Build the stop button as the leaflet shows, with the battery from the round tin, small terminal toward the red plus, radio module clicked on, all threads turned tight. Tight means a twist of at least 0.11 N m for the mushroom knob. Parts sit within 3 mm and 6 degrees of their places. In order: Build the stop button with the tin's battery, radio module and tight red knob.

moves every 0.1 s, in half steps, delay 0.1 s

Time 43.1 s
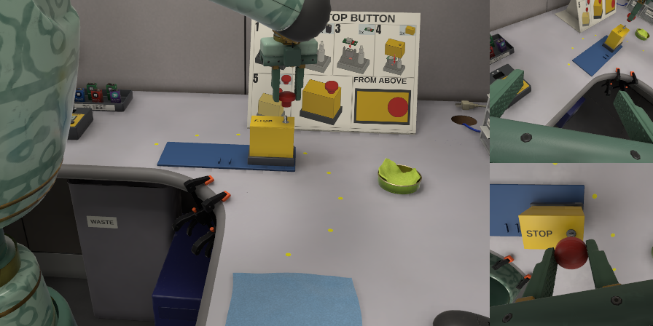C529 R524617530500600499599500514036e522551459 L383585523578548540548496412110e287574454

R502532501
R500526500
R498522499
R498522499
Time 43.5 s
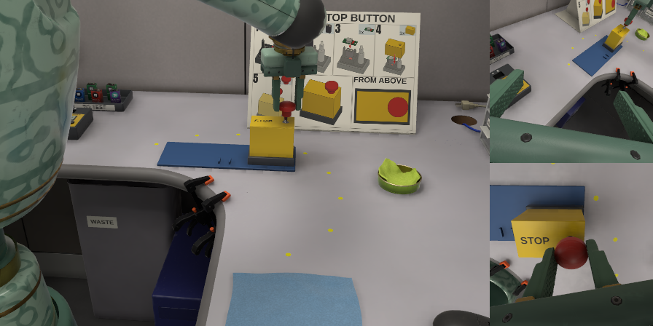C529 R525622531500600499599501514036e520554460 L383585523578548540548496412110e287574454

hold
R499524497500500500500
hold
hold
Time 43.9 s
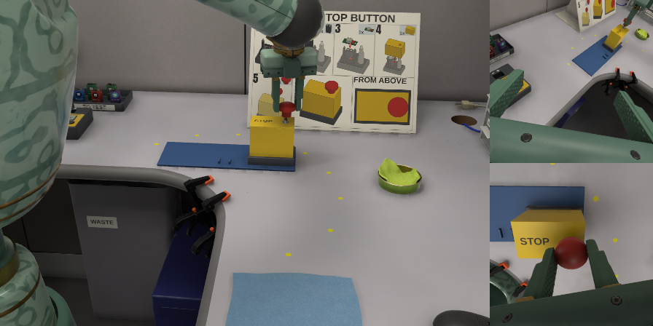C529 R525623531500600500599500514036e520554460 L383585522578548540548496412110e287574453

R498514499
R498504499
R498494499
R498486499
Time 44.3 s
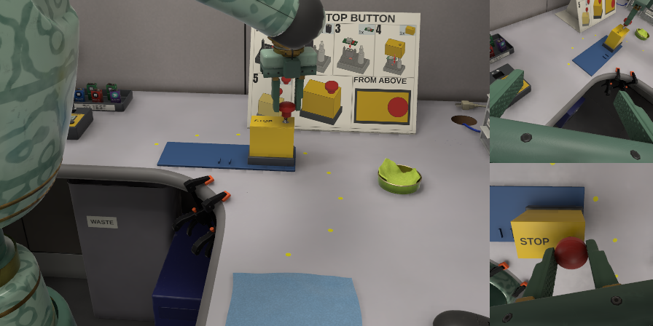C529 R525623531500600500599500514036e520554460 L383585523578548540548496412110e287574454

R501486498
hold
hold
hold
